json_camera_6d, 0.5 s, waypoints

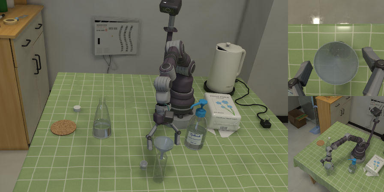R 60 149 810, 3 97 24, -93 11 -35, 78. Camera 680, 9 -86 -50
{"arm": {"position": [0.060, 0.149, 0.810], "rotation": [0.365, 0.209, -0.907, -0.931, 0.114, -0.348], "gripper": 0.078}}

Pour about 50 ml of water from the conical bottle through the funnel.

{"arm": {"position": [0.057, 0.098, 0.806], "rotation": [0.365, 0.209, -0.907, -0.931, 0.114, -0.348], "gripper": 0.092}}
